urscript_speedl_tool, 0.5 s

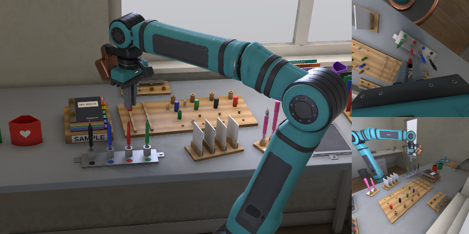R -104 853 1464, 1 100 0, -59 1 -81, 12. Camera 1047, 2 52 85, 100 -3 0

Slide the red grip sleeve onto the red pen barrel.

speedl(in_tool([-0.001, 0.001, 0.006, 0.00, 0.00, 0.00]), a=5)
rq_move(255)
